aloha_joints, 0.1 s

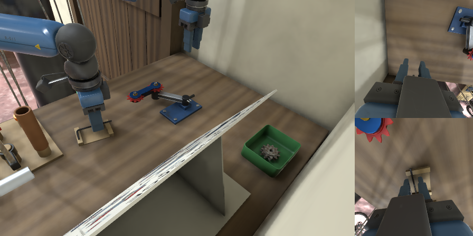R joints -34 -3 94 0 -92 -40, 361 -28 844, 0 -1 -100, 96 -28 0, 24. L joints 32 -10 118 0 -108 -33, 322 370 937, 0 0 -100, -1 -100 0, 30. Torso joints 797. Base. Camera 808 -184 1276, -51 53 -68, 68 73 6
[0.565, -0.177, 2.063, -0.003, -1.883, -0.573, 0.32, -0.591, -0.045, 1.640, -0.003, -1.599, -0.700, 0.26, 0.797, 0.000, 0.000, 0.000]

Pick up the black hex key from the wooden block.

[0.565, -0.178, 2.064, -0.003, -1.883, -0.573, 0.32, -0.593, -0.046, 1.627, -0.003, -1.583, -0.698, 0.26, 0.797, 0.000, 0.000, 0.000]
